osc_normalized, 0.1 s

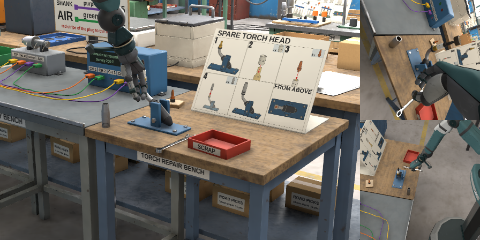R 464 -289 133, -27 -34 -90, 95 6 -31, 17, tips 16 34 122, 23 65 124, 6 66 124. Base. Camera -988 -1070 582, 87 39 -30, 41 -91 1

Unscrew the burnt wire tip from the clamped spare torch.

[0.082, 0.035, 0.062, 0.117, -0.016, -0.270, 0.33, 0.000, 0.000, 0.000, 0.000, 0.000, 0.000, 0.000, 0.000, 0.000, 0.000, 0.000, 0.000]
